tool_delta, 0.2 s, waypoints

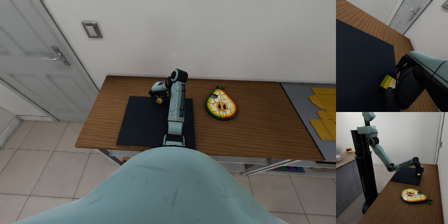R -59 693 559, 0 100 0, -89 0 45, 27, tips 22 24 128, 22 89 131, 8 52 89, -13 48 80. Base. Camera 1574, 0 83 55, 100 0 0

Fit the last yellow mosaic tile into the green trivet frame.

R500500507500500500501t500500501i500501499m500500500r500501500 B500500500
